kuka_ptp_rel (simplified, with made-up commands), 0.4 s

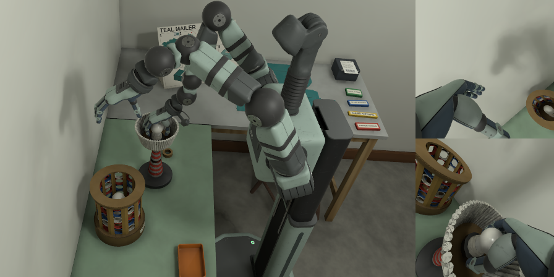R joints 147 9 10 138 16 27 4, 431 -202 249, -1 0 -100, 100 -6 -1, 53, tips 13 7 104, 18 72 106, 3 72 105, -11 72 102. L joints 156 4 45 64 64 -45 -32, 547 102 617, 0 0 -100, -100 0 0, 81, tips 13 10 103, 18 -89 104, 3 -89 105, -11 -90 102. Torso joints 826. Base. Camera 496 928 1368, -16 -69 -70, -99 11 11

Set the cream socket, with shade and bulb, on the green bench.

R: PTP_REL {A1 -1.98, A2 -16.70, A3 8.75, A4 -6.99, A5 17.62, A6 -22.76, A7 51.62}
R: GRIP(52.7)
L: PTP_REL {A1 -0.10, A2 -0.14, A3 -0.02, A4 -0.12, A5 -0.03, A6 -0.01, A7 0.03}
